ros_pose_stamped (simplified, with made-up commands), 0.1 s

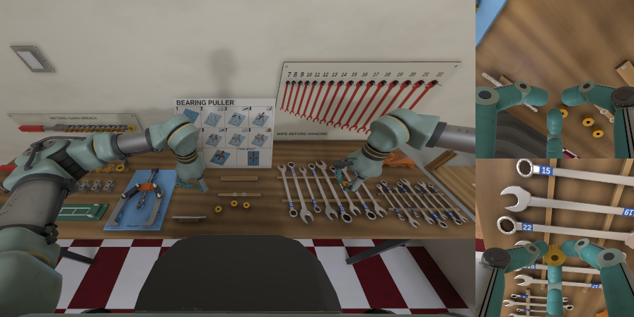R 440 -383 100, 0 0 -100, 92 -40 0, 19, tips 0 -17 146, 15 9 146, -16 9 146. L 442 145 86, 0 0 -100, 96 -27 0, 18, tips 0 17 133, 15 -8 133, -15 -9 132. Base. Head 0 46. Camera 121 -1 567, 69 0 -73, 0 -100 0
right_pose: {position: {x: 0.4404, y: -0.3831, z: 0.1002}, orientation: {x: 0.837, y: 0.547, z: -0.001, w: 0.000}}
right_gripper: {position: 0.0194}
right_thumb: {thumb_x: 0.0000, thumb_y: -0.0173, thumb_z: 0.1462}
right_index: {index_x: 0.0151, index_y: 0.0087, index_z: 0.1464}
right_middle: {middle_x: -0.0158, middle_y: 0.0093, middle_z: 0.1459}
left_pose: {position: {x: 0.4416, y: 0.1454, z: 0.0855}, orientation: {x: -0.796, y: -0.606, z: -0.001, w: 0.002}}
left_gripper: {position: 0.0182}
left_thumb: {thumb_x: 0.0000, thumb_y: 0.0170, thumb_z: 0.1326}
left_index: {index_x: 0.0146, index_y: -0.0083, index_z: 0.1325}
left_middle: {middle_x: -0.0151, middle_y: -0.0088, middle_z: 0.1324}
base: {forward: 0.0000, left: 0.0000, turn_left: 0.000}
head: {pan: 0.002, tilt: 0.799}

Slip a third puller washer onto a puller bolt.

right_pose: {position: {x: 0.4402, y: -0.3832, z: 0.1005}, orientation: {x: 0.837, y: 0.547, z: 0.000, w: 0.000}}
right_gripper: {position: 0.0042}
right_thumb: {thumb_x: -0.0010, thumb_y: -0.0068, thumb_z: 0.1415}
right_index: {index_x: 0.0025, index_y: 0.0012, index_z: 0.1394}
right_middle: {middle_x: -0.0015, middle_y: 0.0013, middle_z: 0.1385}
left_pose: {position: {x: 0.4475, y: 0.0507, z: 0.0827}, orientation: {x: -0.843, y: -0.538, z: -0.001, w: 0.002}}
left_gripper: {position: 0.0184}
left_index: {index_x: 0.0147, index_y: -0.0083, index_z: 0.1325}
left_middle: {middle_x: -0.0152, middle_y: -0.0088, middle_z: 0.1324}
